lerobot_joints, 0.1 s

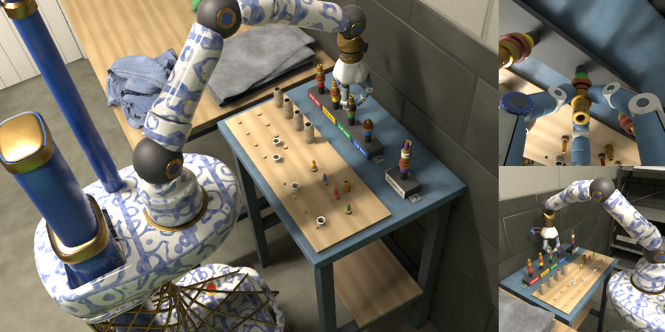R joints -25 43 -30 81 23 62 74, 597 52 102, 0 0 -100, 11 -99 0, 15, tips 0 -16 147, 13 8 146, -14 7 146. Torso joints 498. Base. Camera 1 -877 1101, 19 65 -74, 89 -43 -14
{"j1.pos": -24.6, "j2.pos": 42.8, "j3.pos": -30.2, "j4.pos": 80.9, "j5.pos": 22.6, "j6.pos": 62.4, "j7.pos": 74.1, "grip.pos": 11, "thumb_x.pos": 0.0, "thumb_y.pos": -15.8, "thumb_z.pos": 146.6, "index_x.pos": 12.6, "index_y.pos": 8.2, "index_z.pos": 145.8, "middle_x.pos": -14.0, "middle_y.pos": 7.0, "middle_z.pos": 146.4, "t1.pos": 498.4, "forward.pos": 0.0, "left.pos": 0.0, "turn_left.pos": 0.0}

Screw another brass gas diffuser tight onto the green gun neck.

{"j1.pos": -29.0, "j2.pos": 44.5, "j3.pos": -37.5, "j4.pos": 81.5, "j5.pos": 28.5, "j6.pos": 63.3, "j7.pos": 101.2, "grip.pos": 0, "thumb_x.pos": 0.0, "thumb_y.pos": -6.5, "thumb_z.pos": 142.3, "index_x.pos": 2.8, "index_y.pos": 3.0, "index_z.pos": 140.8, "middle_x.pos": -3.7, "middle_y.pos": 0.9, "middle_z.pos": 141.2, "t1.pos": 498.1, "forward.pos": -0.1, "left.pos": 0.0, "turn_left.pos": 0.0}
